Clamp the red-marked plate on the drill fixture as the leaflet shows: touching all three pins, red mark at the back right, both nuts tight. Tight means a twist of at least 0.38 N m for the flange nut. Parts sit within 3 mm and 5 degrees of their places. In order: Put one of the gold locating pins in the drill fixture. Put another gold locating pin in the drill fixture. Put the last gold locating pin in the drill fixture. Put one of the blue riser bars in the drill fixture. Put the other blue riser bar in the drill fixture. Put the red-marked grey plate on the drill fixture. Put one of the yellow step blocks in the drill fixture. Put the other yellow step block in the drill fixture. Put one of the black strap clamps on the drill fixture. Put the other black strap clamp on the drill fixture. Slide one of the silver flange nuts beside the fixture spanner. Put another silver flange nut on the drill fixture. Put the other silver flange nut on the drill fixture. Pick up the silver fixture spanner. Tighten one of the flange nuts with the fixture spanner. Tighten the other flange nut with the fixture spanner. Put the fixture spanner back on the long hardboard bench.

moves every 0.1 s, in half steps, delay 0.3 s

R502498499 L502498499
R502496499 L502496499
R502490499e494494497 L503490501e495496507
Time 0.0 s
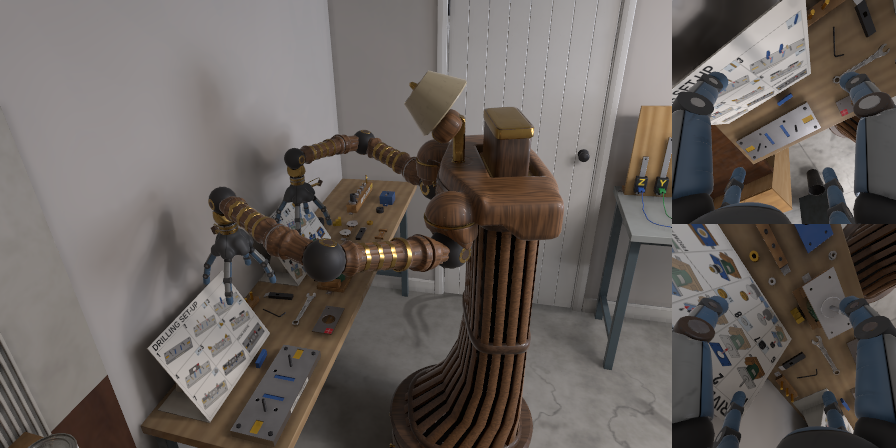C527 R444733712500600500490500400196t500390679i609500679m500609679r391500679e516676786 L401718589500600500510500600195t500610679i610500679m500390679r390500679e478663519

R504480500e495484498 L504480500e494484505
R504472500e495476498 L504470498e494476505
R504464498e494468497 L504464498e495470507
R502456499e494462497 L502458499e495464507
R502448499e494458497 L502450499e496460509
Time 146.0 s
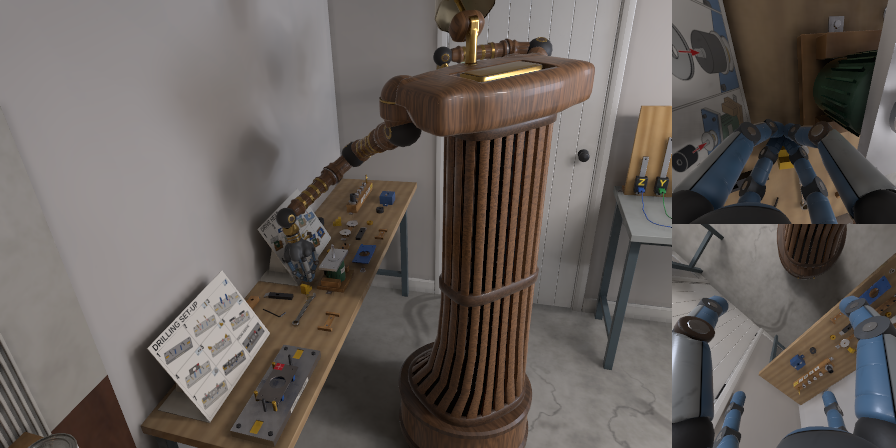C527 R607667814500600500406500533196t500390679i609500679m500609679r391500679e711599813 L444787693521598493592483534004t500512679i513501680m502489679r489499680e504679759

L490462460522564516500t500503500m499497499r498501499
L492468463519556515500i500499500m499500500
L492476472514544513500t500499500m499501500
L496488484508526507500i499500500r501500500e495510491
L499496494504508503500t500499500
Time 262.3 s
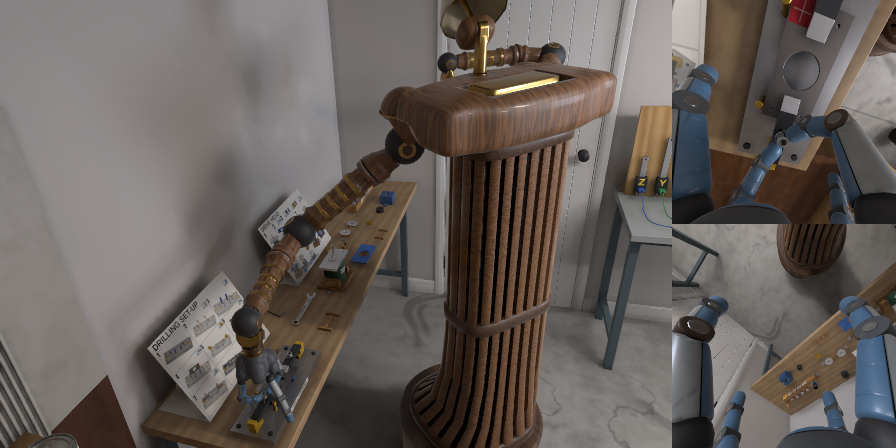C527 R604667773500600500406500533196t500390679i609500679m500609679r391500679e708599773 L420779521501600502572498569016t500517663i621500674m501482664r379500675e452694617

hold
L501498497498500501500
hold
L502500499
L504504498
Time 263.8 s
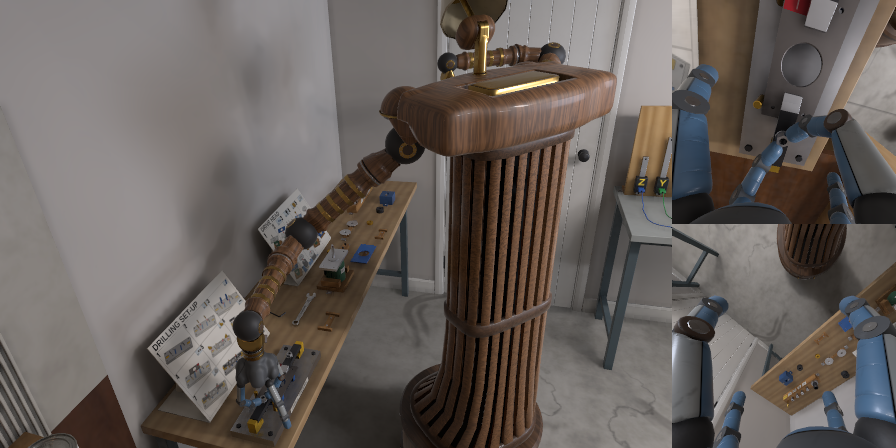C527 R604667773501600500406501533196t500390679i609500679m500609679r391500679e708599773 L420782521500600500580500560015t500518663i621500674m500483663r379500675e453696617

L502500499500536500500
L502500499500522500500
hold
hold
Lt500497498m501504498
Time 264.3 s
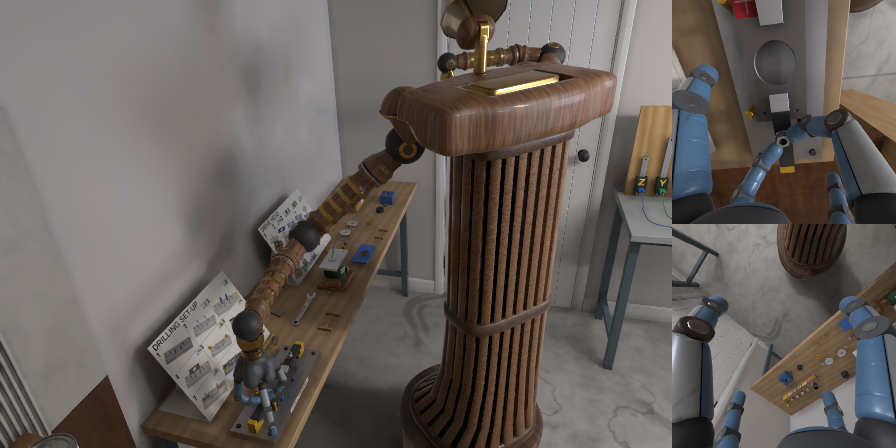C527 R604667773501600500406501533196t500390679i609500679m500609679r391500679e708599773 L419782521500600500595500532015t500518663i621500674m500483663r379500675e455699617

Lt500499499m500501499
Lt500501500m500499500
Lt500502500
Lt500503500m500497500
Lt500503500m500497500
Lt500505500i505500498m500494500r495500498
L504498498t500505500i514500492m500494500r485500491
Li516500490r484500490
Li515500489r487500491
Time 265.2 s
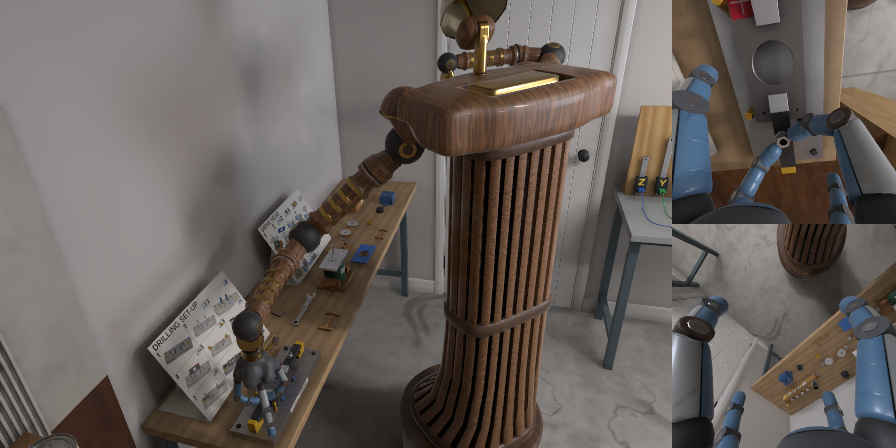C527 R604667773501600500406501533196t500390679i609500679m500609679r391500679e708599773 L419782521500600500595500532023t500522663i622500674m500480663r378500674e456699617

Li512500491r489500491
L503498501i508500493r491500493
Li505500496
Lr496500497
Li504500496
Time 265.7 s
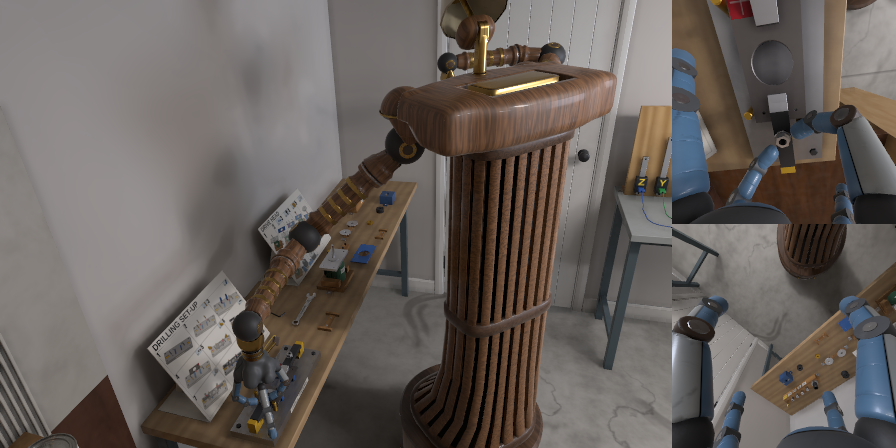C527 R604667773501600500406501533196t500390679i609500679m500609679r391500679e708599773 L420782521500600500595500532031t500525663i643500660m500475663r360500662e456699617

Li503500497
L505484504
L506458515i503500497r499500499
L510448542500504500500e493496551
L517462577502510499500
L518476601502514499500r498500498
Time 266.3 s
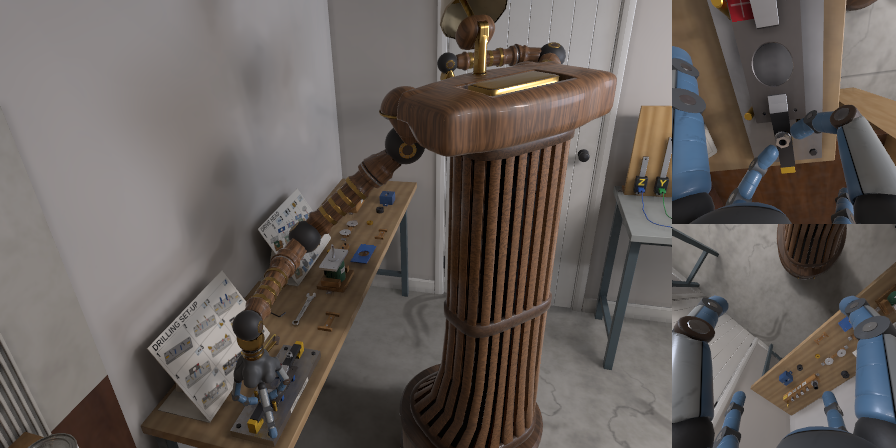C527 R604667773501600500406501533196t500390679i609500679m500609679r391500679e708599773 L420780522500600500595500532031t500525663i643500660m500475663r355500659e455698620

L522486608502514499500i504500496
L522488608502512499500e535522599
L523490605502512499500e536516596
L521490606502514499500e543516592
L521490606503514496500e548514588
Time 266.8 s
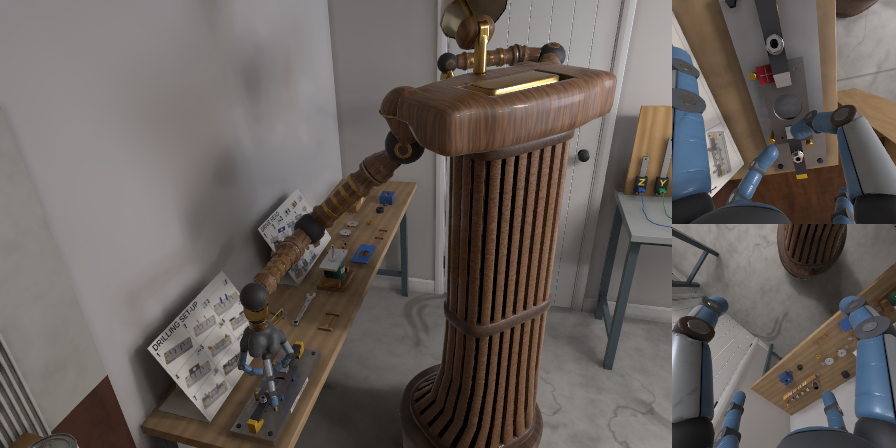C527 R604667774501600500406501533196t500390679i609500679m500609679r391500679e708599773 L423772543499600499597501523031t500525663i643500660m500475663r356500659e459703640

L522490608503512496500e551510586
L522492608504512498500e556508586
L522496608504514498500e560504581
L521502606501514497500e564502580
L519508607501512497500e567498578
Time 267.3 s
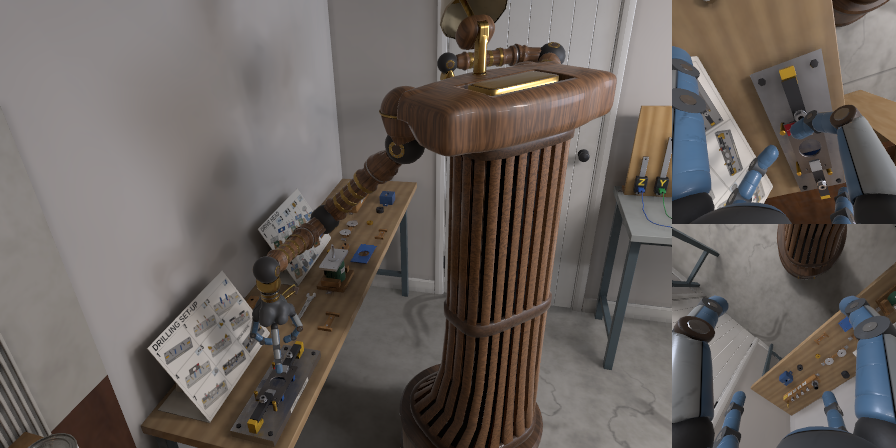C527 R604667773501600500406501533196t500390679i609500679m500609679r391500679e708599773 L428769573499600499599501512031t500525663i643500660m500475663r356500659e472708667

L519512607504512498500e569496572
L519516607504514498500e572492569
L521518606502514499500e572488566
L519516607502514499500e573484563
L518514605501512497500e572482557
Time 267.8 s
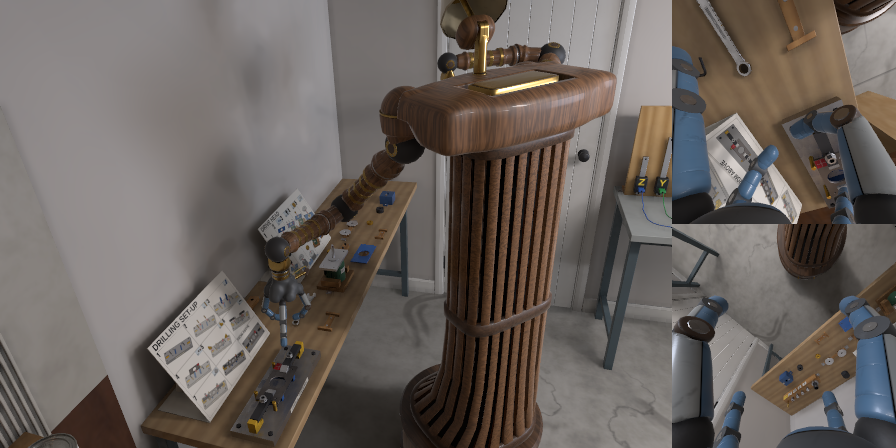C527 R604667773501600500406501533196t500390679i609500679m500609679r391500679e708599773 L434771606499600499600501498031t500525663i643500660m500475663r356500660e495708692

L520516604501512497500e572480553
L520516604502514499500e572480548
L518514596502512499500e566480540
L514512583502510499500e554480531
L511510555502508499500
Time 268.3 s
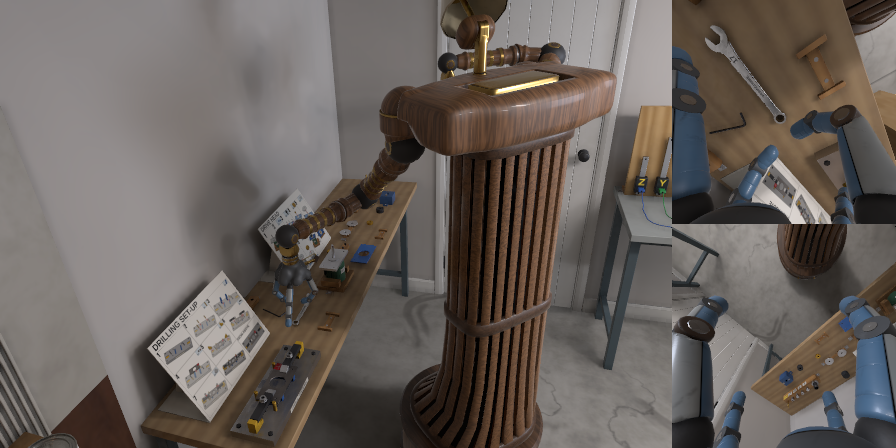C527 R604667773501600500406501533196t500390679i609500679m500609679r391500679e708599773 L439775636500600499599500485031t500525663i643500660m500475663r356500660e517703708

L504504525
hold
hold
hold
hold
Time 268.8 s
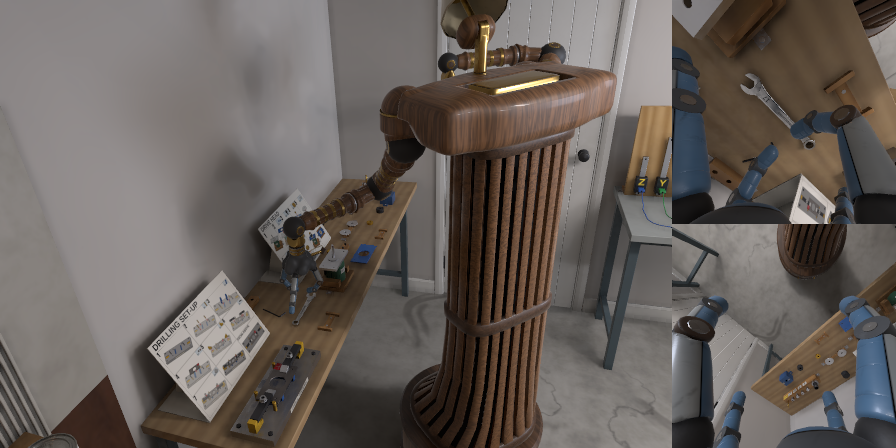C527 R604667774500600500406500533196t500390679i609500679m500609679r391500679e708599773 L442778652500600500598500478031t500525663i643500660m500475663r356500660e525700713

hold
L498500496
L497502495
hold
L499500498
hold
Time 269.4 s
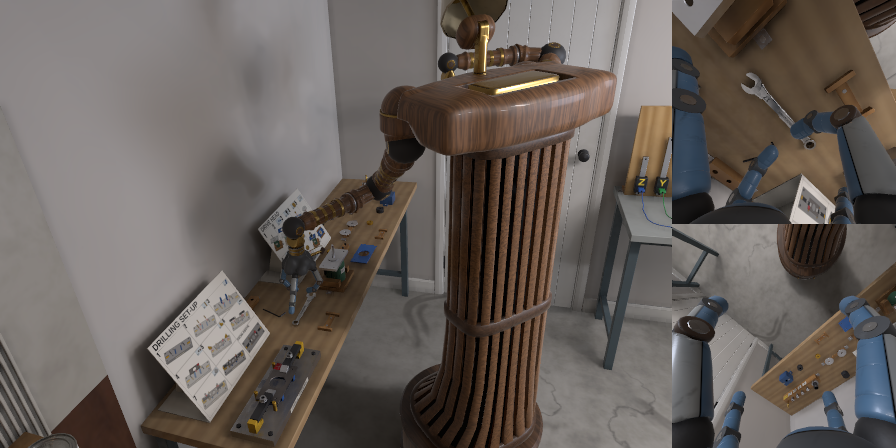C527 R604667774500600500406500533196t500390679i609500679m500609679r391500679e708599772 L442778652500600500598500478031t500525663i643500660m500475663r356500660e524701713

L499502498i503500498r498500498
L499522498t500498498i501500499m500503498r499500499
L499544498500502500500t500498500i502500498m500501500r498500498
L499560498500504500500t500498499i499500500m500502499r498500498
L498566496t500498499i494500505m500504498r502500501
L498558496t500500501i501500499m500500501r496500496e501514488
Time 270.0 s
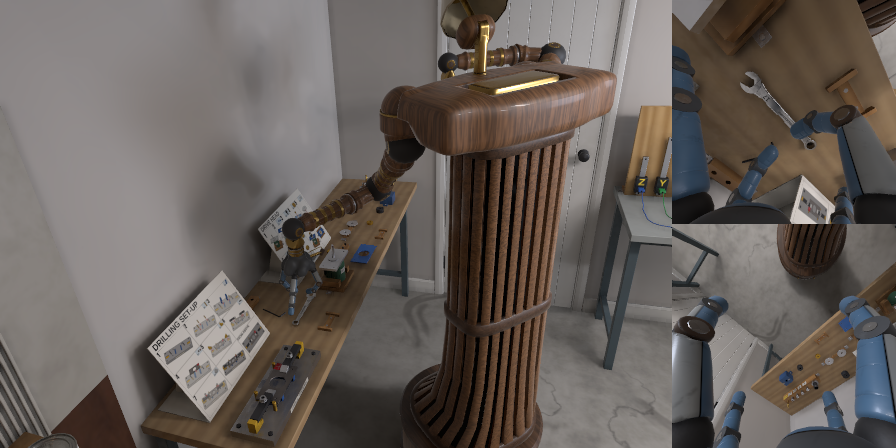C527 R604667774500600500406500533196t500390679i609500679m500609679r391500679e708599773 L441780652500600500598500478030t500525663i645500659m500475662r357500660e525701712

L499544498r495500496e499508494
L501532497t500501501e502506495
L501524497
L501514497i501500499
L500508500
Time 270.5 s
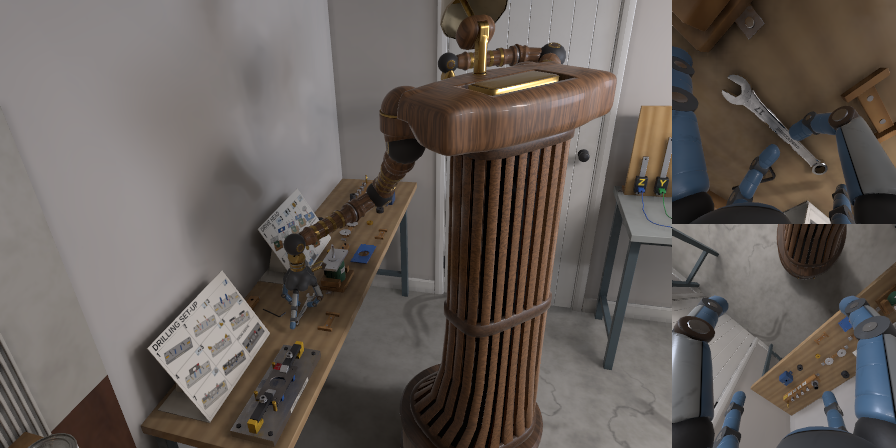C527 R604667773500600500406500533196t500390679i609500679m500609679r391500679e708599772 L441797652500600500597500477027t500524663i644500659m500477662r357500660e525706708

L500502500
hold
hold
hold
Lt500498500m500502500
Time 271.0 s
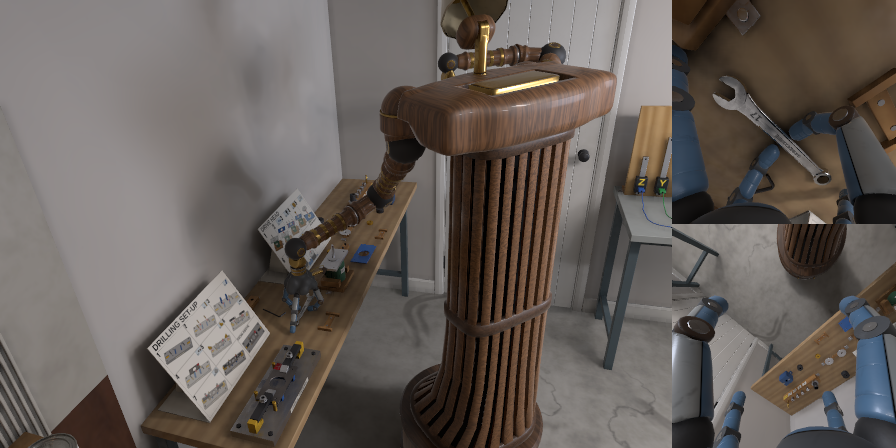C527 R604667773500600500406500533196t500390679i609500679m500609679r391500679e708599773 L441800652500600500597500477027t500524663i646500657m500477663r354500657e525707707

L499502498t500495500m500504500
Lm500505500
Lt500496501m500504501
Lt500496501m500504501
Lt500496501m500504501
Lt500501500m500505500
L499502498t500499499i500500501m500502498r501500501
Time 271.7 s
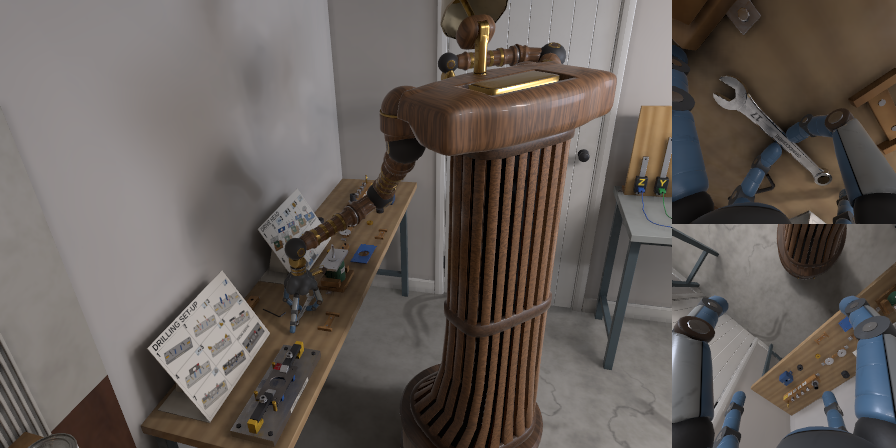C527 R604667773500600500406500533196t500390679i609500679m500609679r391500679e708599773 L441800652500600500597500477016t500518663i646500657m500482663r354500657e525707707

Lt500497497i495500504m500504496r504500503
L501502497i493500506r507500506
Lt500496498i491500507r508500506
Li496500503m500504498r508500506
Li497500502r508500506
Lr508500506
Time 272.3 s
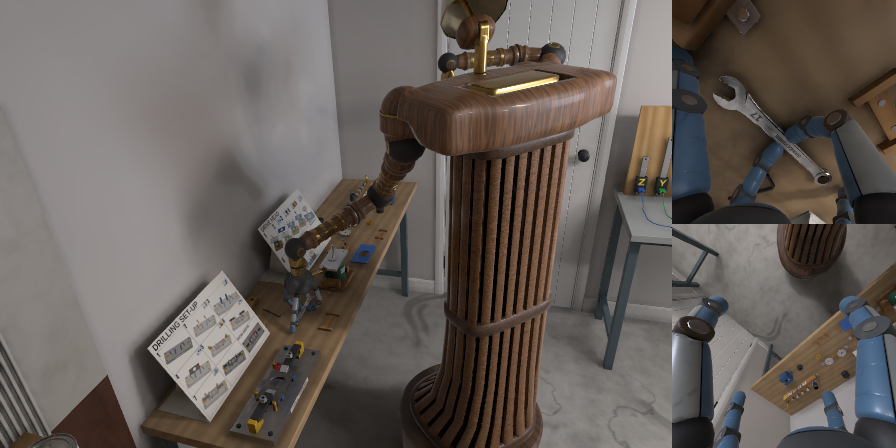C527 R604667773500600500406500533196t500390679i609500679m500609679r391500679e708599773 L441800652500600500597500477012t500516662i639500664m500484662r359500662e525707707

hold
L499502498i499500501r508500505
L499490498
L500476496
L498458492500502500500t500497498m500505497r508500505
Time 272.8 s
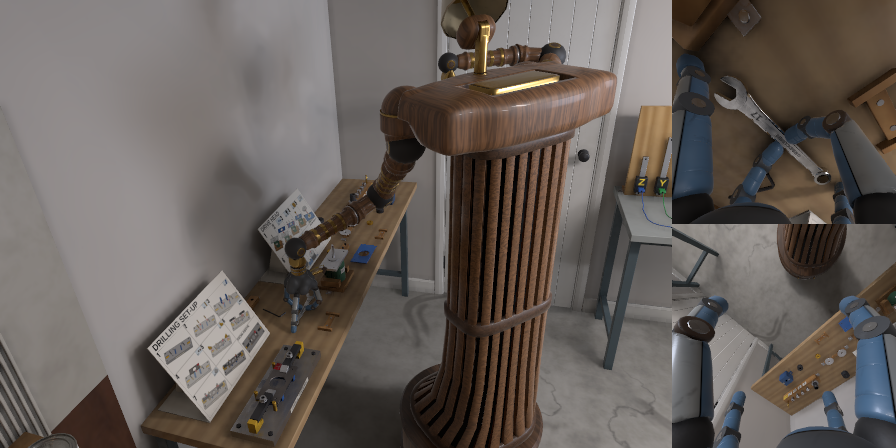C527 R604667774500600500406500533196t500390679i609500679m500609679r391500679e708599773 L441799652500600500597500477011t500515662i635500667m500484662r364500665e525707707

L497442481i499500501m500506496r508500505
L490440454i497500502r508500505
L484444425i497500502r507500504e450506481
L477454408i497500502r505500502e439514469
L475462405500502500500i497500502e438518458
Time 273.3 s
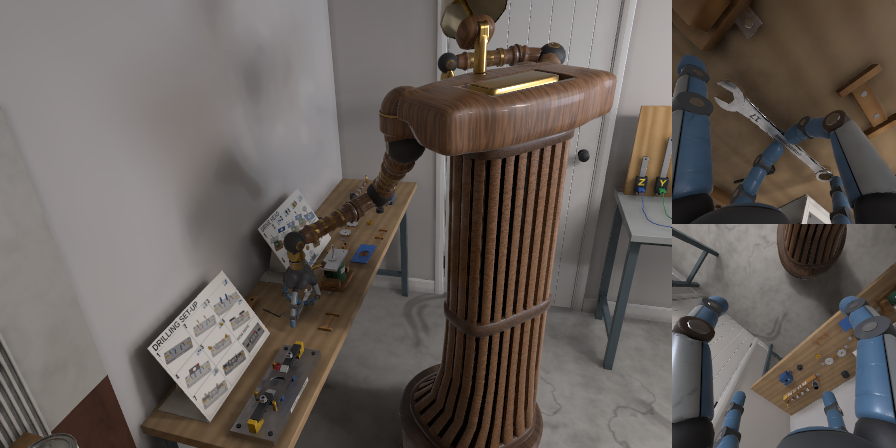C527 R604667774500600500406500533196t500390679i609500679m500609679r391500679e708599772 L440789649500600500597500476011t500515662i633500668m500484663r376500673e523706708

L477466404r503500501e438520453
L479466403r504500502e436518450
L479466403e436516445
L479468403e437512443
L479476403500502500500e439510439
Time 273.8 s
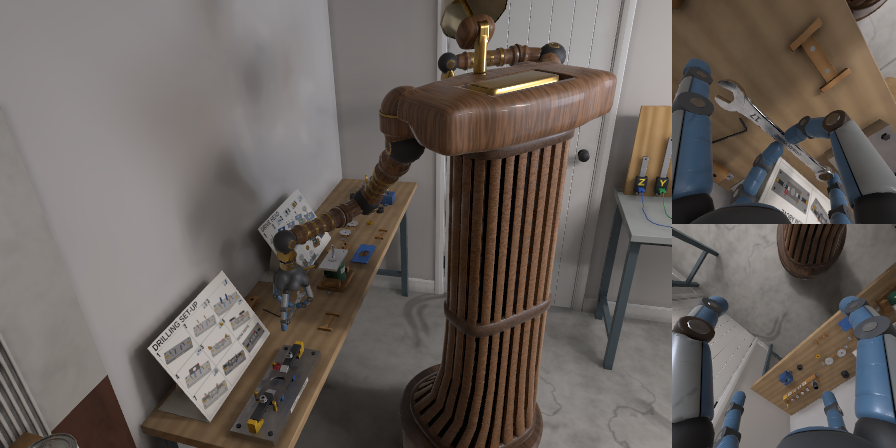C527 R604667773500600500406500533196t500390679i609500679m500609679r391500679e708599772 L434777624500600500597500475011t500515662i629500671m500484663r381500675e505711696

L478484401e440508436
L477494399e444506435
L477504399499500503500e449506432
L478512401499502503500e453504432
L478516401e455500431
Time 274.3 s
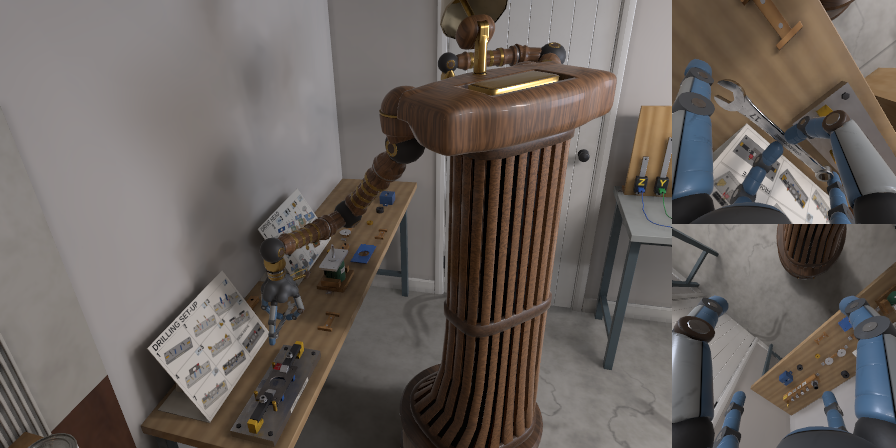C527 R604667773500600500406500533196t500390679i609500679m500609679r391500679e708599773 L429771600501600500596499474011t500515662i628500672m500485663r381500676e490713681

L478518401e457496430
L479520403497500504500e460494431
L477520404497502504500e461490430
L478520405e463488429
L482522422e473490440
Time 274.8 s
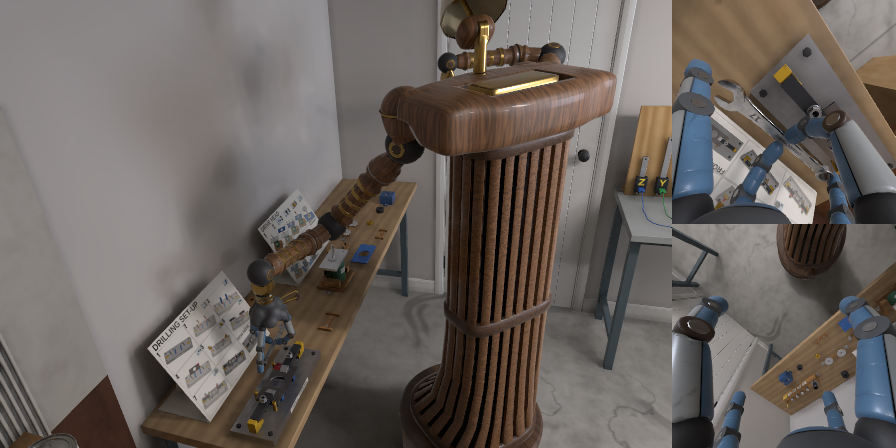C527 R604667773500600500406500533196t500390679i609500679m500609679r391500679e708599773 L422775569501600501596499473011t500515662i628500672m500484663r381500676e473713655

L488524441e484494456
L492514471
hold
hold
L503496501
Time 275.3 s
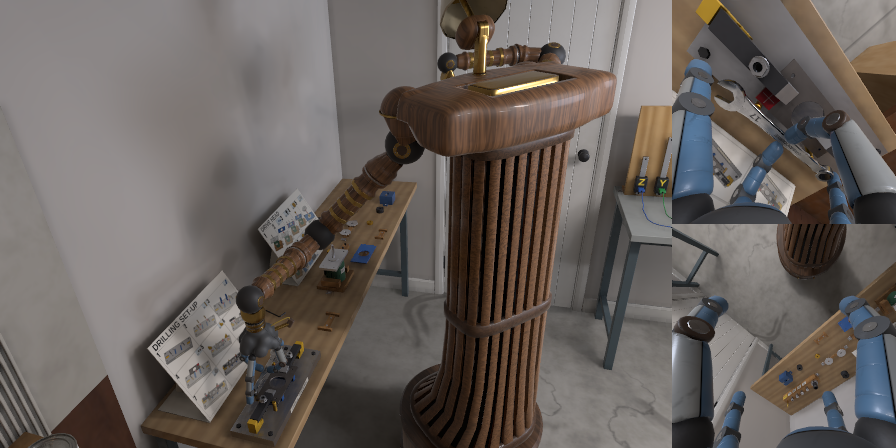C527 R604667773500600500406500533196t500390679i609500679m500609679r391500679e708599773 L418782547501600501596499472011t500515662i628500672m500484663r381500676e466710638

hold
hold
hold
hold
L503496501
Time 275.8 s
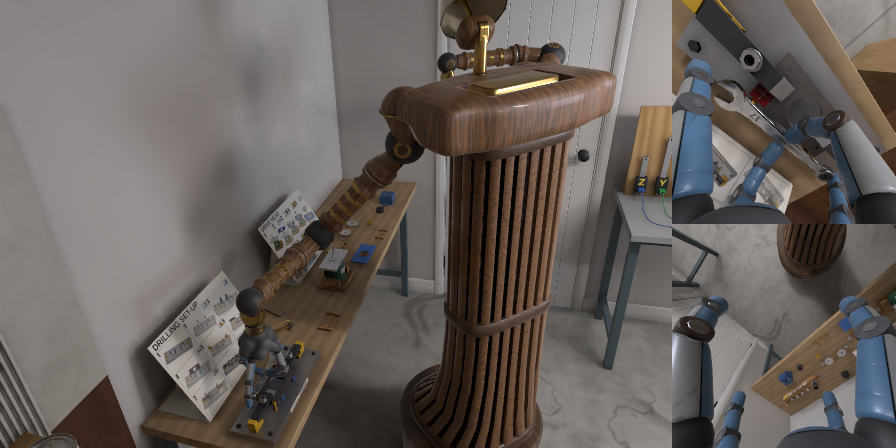C527 R604667773501600500406501533196t500390679i609500679m500609679r391500679e708599773 L417782547500600500596500472011t500515662i628500672m500484663r381500676e466710639

L504496503
hold
hold
hold
L502502499500504500500
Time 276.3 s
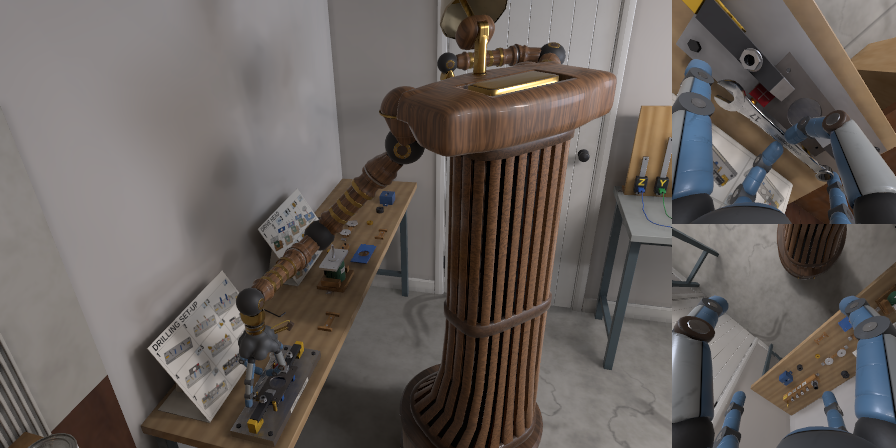C527 R604667773501600500406501533196t500390679i609500679m500609679r391500679e708599773 L417782548500600500596500472011t500515662i628500672m500484663r381500676e466710639

L501508497500508500500
L503508496500510500500
L504506498500508500500
L504504498
L504504498
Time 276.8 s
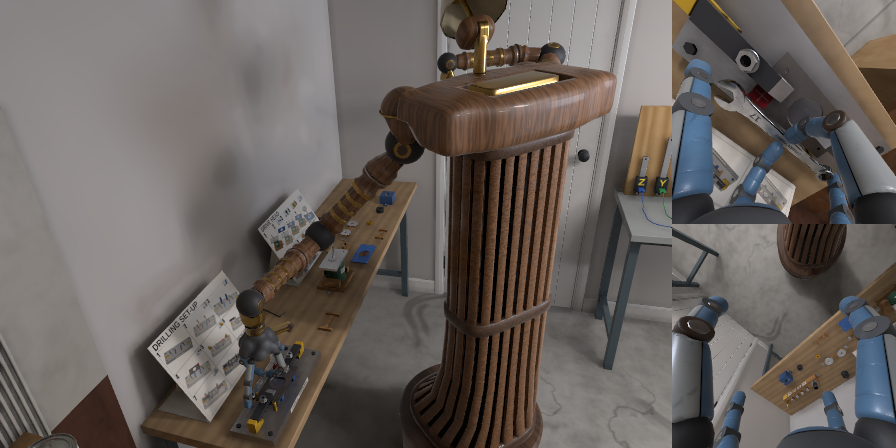C527 R604667773501600500406501533196t500390679i609500679m500609679r391500679e708599773 L417783548500600500594500467011t500515662i628500672m500484663r381500676e467711638

L502502499
hold
L502500499
L504500498500502500500
hold
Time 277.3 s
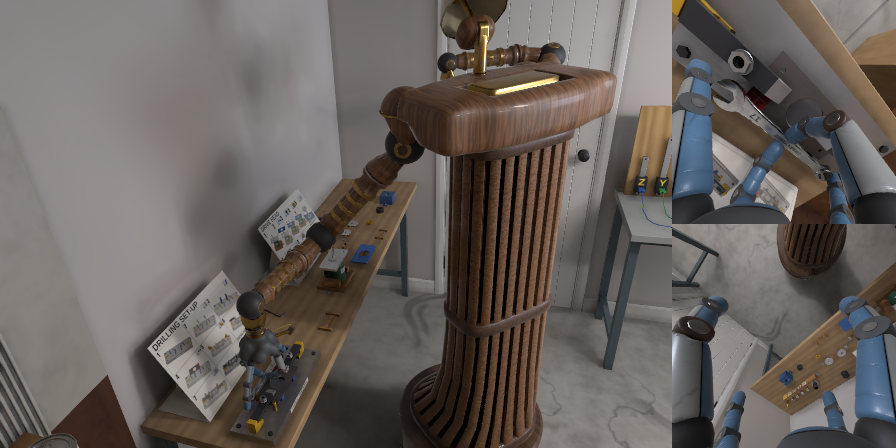C527 R604667773501600500406501533196t500390679i609500679m500609679r391500679e708599773 L417784547500600500594500466011t500515662i628500672m500484663r382500676e467712638

hold
L502500499
Lt500498499m500505497r502500501
Lt500499500m500502499r501500500
Lt500501500m500499500r501500500
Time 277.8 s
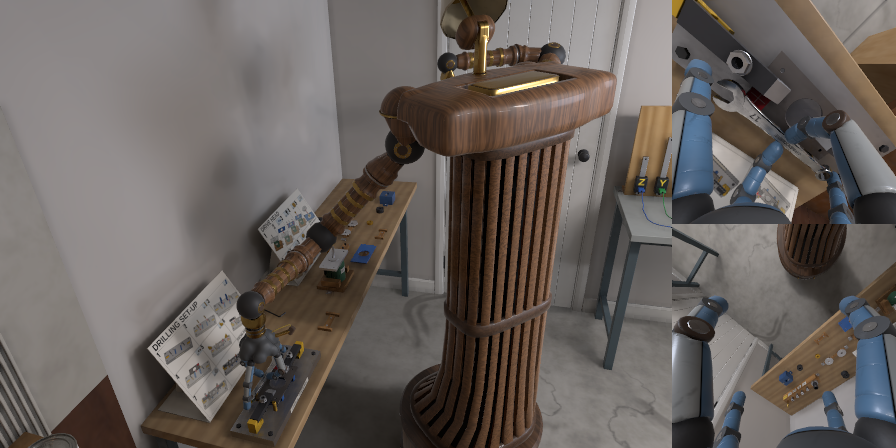C527 R604667773501600500406501533196t500390679i609500679m500609679r391500679e708599773 L417784547500600499594500465011t500515662i628500672m500485662r382500676e468712638

Lt500501500m500498500r500499500
Lt500502500m500497500r500500501
Lt500503500m500497500
L503500501500498500500t500506500i503500498m500494500r496500498
Lt500506500i510500493m500494500r488500493
